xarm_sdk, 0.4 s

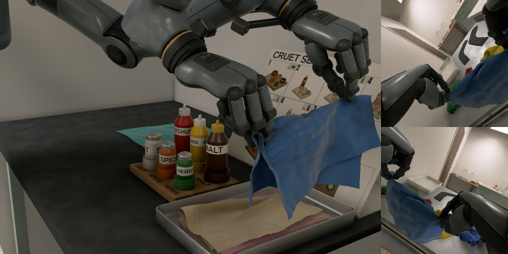R 660 -57 209, 35 11 -93, 80 -56 23, 0, tips 16 41 122, 24 53 123, 6 45 63, -14 43 56. L 777 80 254, 38 11 -92, -73 64 -23, 0, tips 16 -39 122, 24 -54 123, 6 -45 63, -14 -43 56. Base. Camera 749 -626 390, -29 91 -28, 95 31 1
right.set_servo_cartesian([660.4, -56.5, 209.1, 166.0, -16.1, 59.0])
right.set_gripper_position(0)
right.move_thumb(16.1, 41.1, 121.8)
right.move_index(24.1, 53.5, 123.0)
right.move_middle(5.6, 45.0, 63.4)
right.move_ring(-13.6, 43.0, 56.1)
left.set_servo_cartesian([776.8, 80.1, 254.2, -166.1, 18.7, -126.6])
left.set_gripper_position(0)
left.move_thumb(16.4, -39.3, 122.4)
left.move_index(24.1, -53.9, 123.2)
left.move_middle(5.6, -44.8, 63.4)
left.move_ring(-13.5, -42.6, 56.2)
base.move(0.0, 0.0, 0.0)

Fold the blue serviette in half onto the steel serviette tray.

right.set_servo_cartesian([674.2, -62.4, 177.9, 165.5, -17.5, 59.1])
right.move_thumb(19.3, 56.2, 115.6)
right.move_index(23.1, 39.5, 116.7)
right.move_middle(5.6, 45.0, 63.3)
right.move_ring(-13.4, 42.8, 56.2)
left.set_servo_cartesian([789.9, 73.1, 229.3, -165.4, 19.4, -126.4])
left.move_thumb(17.4, -45.2, 120.4)
left.move_index(23.1, -48.9, 121.2)
left.move_middle(5.6, -44.3, 63.8)
left.move_ring(-13.3, -41.9, 56.6)
